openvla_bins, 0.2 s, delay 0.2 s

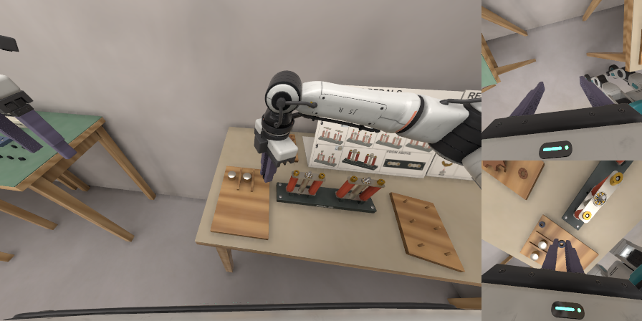R 79 44 494, 0 66 75, 33 71 -62, 18. L -459 -27 386, 0 66 75, 98 15 -13, 92. Base. Head -1 48. Camera 499, 0 -67 -75

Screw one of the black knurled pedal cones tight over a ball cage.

149 115 110 129 74 68 0 128 128 128 128 128 128 183 128 128 128 128 128
